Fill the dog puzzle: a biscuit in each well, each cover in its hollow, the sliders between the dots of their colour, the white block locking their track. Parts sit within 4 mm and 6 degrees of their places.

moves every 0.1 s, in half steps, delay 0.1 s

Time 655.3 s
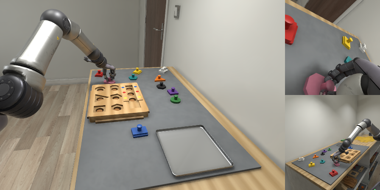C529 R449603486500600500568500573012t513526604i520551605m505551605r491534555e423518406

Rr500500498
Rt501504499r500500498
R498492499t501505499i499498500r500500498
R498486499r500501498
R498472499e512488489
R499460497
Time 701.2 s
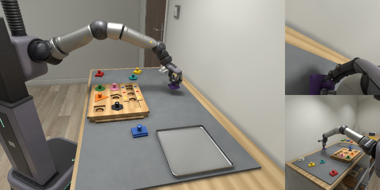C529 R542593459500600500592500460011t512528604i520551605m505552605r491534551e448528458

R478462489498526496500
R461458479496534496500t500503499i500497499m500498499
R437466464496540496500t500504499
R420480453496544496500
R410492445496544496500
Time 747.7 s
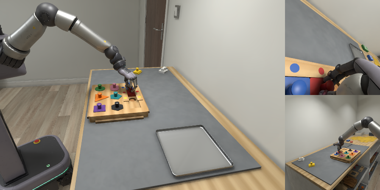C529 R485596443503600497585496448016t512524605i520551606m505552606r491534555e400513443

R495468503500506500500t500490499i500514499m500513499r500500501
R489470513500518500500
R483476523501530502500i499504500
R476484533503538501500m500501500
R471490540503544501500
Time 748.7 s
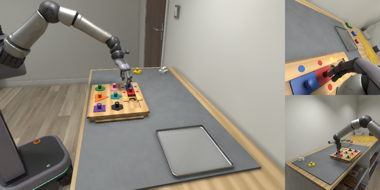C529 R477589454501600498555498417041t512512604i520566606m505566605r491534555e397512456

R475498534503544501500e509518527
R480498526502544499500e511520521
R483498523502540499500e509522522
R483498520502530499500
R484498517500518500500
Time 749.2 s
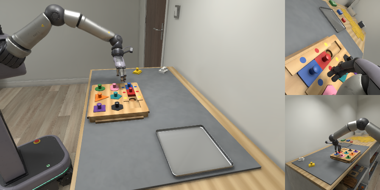C529 R472589461500600500524500403041t512512604i520566606m505566605r491534555e399516462

R489498510500510500500
hold
hold
hold
hold
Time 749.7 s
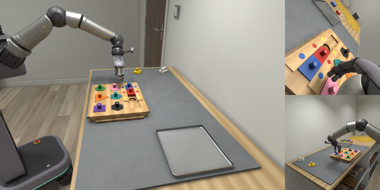C529 R470589463500600500515500401041t512512604i520566606m505566605r491534555e399517464

hold
R497498499
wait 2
B502501500
B510505500
B520512500
B531519500
B540524501
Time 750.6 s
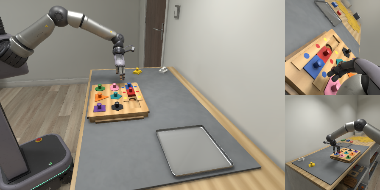C529 R472589468500600500515500401041t512512604i520566606m505566605r491534555e400517469

B548528501
B553531501
B556534500
B556534501
B555533501
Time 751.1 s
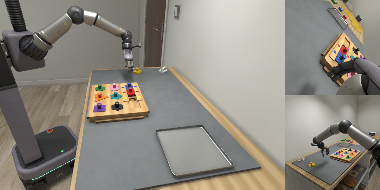C529 R481589499500600500515500401041t512512604i520566606m505566605r491534555e409517497

B552531501
B547528500
B539523500
B530518500
B520512501
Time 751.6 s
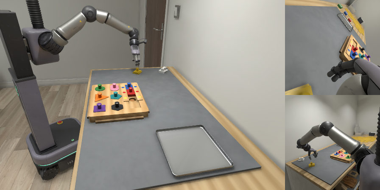C529 R490589528500600500516500401041t512512604i520566606m505566605r491534555e418517526

B509505500
hold
hold
hold
hold
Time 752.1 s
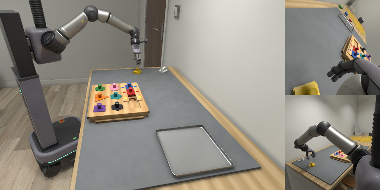C529 R491589531500600500516500401041t512512604i520566606m505566605r491534555e419517532

hold
hold
hold
R496514500t500507500i500492499m500494500
R494534501t500512500i500487499m500488500
R494552501t500512500i500488500m500488500
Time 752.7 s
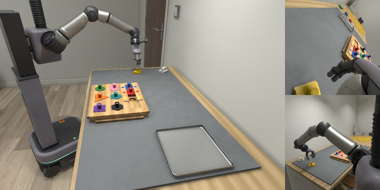C529 R491590531500600500516500401039t512513604i520564606m505565605r491534555e419517532

R494556501t500510500i500495500m500490500
R496548500t500502500i500496500m500495500
R496534500t500502500i500497500m500497500
R497520499t501501500i500499500m500499500
R497510499t501505499i500498499m500498499r500500498
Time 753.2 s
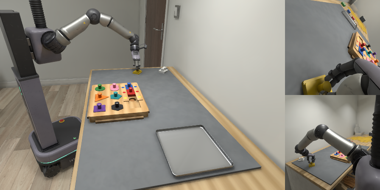C529 R490601531500600500516500401016t512524604i520552605m505552605r491534556e422521535

Rt501506499i500497499m500497499
R498500501r500500497
hold
R498498501t500504499m500497499r500500498
R498492501i499497499r500500498
R498484501
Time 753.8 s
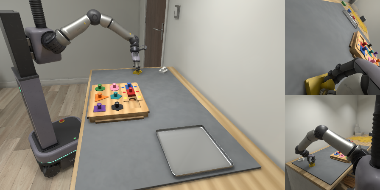C529 R490602531500600500516500401010t513527604i520551605m505550605r491534552e422522535

R497468499r500501498
R497452499
R497438499
R498432501e487474484
R498438501
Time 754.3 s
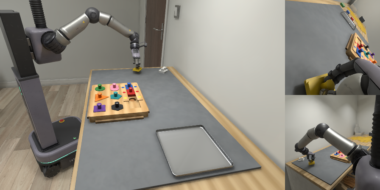C529 R490595531500600500516500401010t513527604i519550605m505550605r491535550e420519534

R496450502
R497470499
hold
hold
R498498501
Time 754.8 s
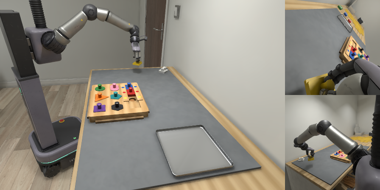C529 R490586531500600500516500401010t513527604i519550605m505550605r491535550e418515532

hold
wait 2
R496494484500498500500
R498488465502494499500
R498488431503490496500
R497490403503486494500
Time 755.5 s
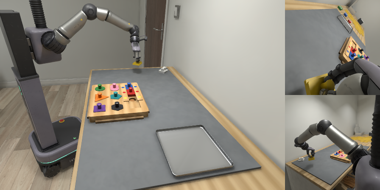C529 R490585529500600500517500401010t513527604i519550605m505550605r491535550e418514530

R497496380503484494500
R496498371504482495500e482464417
R496498367504480495500e484472412
R497498364503480494500e481478411
R497498364503480494500e481486411
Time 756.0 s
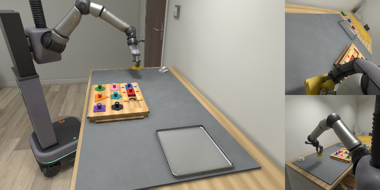C529 R490584504504600504529503404010t513527604i519550605m505549605r491535550e414506515

R496500367504482495500e482492422
R496500367504480495500e486498438
R498500366504482495500e489502449
R498496366503480494500e493508447
R500496365503482494500e496514439
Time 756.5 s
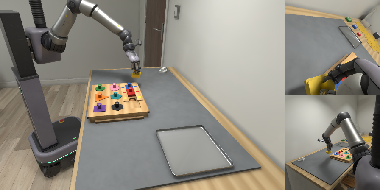C529 R490585474506599509544505410010t513527604i519550605m505549605r491535550e410504498

R498498366504480495500e496524428
R500498365504480495500e496532423
R498498366504480495500e503538431
R498498366504480495500e512546440
R498498366504480495500e521558444
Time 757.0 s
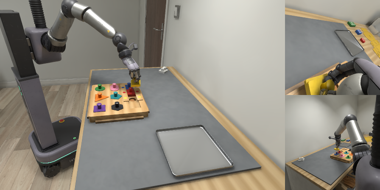C529 R490584444508599514557507418010t513527604i519550605m505549605r491535550e409509483

R500500369504480495500e524572442
R500512387503482496500e525580444
R501524414503484496500e522580450
R499532451e517560467
R500530478502494499500e511542483
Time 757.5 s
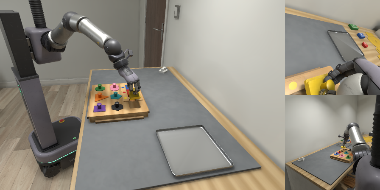C529 R490586416509598520567509427010t513527604i519550605m505549605r491535550e413524470

hold
R498508501
hold
hold
hold
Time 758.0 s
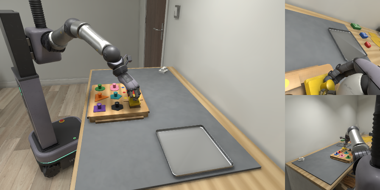C529 R490591413508598521569509429010t513527604i519550605m505549605r491535550e415529468

hold
Rt499505499i500498500
hold
R500498504
hold
hold
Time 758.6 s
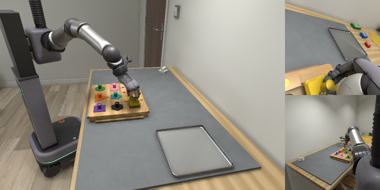C529 R490591413508597521569509429010t512527604i520550605m505550605r491535550e415529468

hold
R499500503501506497500
R499504503503512496500t501504499
R499506503503512496500
R498508501e511506508
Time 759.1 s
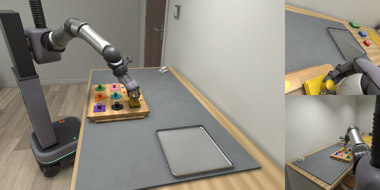C529 R491591414511597521566509426010t512527604i520550605m505550605r491535550e415529469

R498510501e511508508
R498508501e510510506
R496506497e504510500
R496502493498500501500e505512502
R497502495488500504500e515504517
